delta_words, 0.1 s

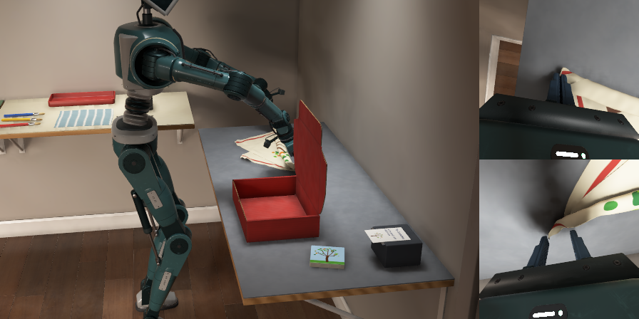R 231 963 2308, 41 91 6, -14 -1 99, 42. L 167 974 2799, 41 91 7, 13 2 -99, 2. Base. Camera 996, 0 38 93, 100 1 0

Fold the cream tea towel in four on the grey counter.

R left 14 up 40 away 6 tipaway 0 L up 1 tipaway 1 cw 2 close 1 B500500500
